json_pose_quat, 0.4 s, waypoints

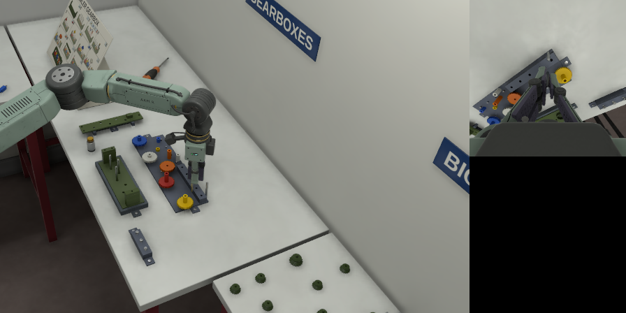R 719 -364 886, 0 0 -100, -85 -53 0, 4. Base. Camera -121 -1043 1921, 63 41 -66, 61 -78 9
{"arm": {"position": [0.719, -0.364, 0.886], "rotation": [0.001, 0.875, -0.484, 0.001], "gripper": 0.004}, "base": [0.000, 0.000, 0.000]}

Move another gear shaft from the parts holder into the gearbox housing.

{"arm": {"position": [0.683, -0.309, 0.922], "gripper": 0.000}}
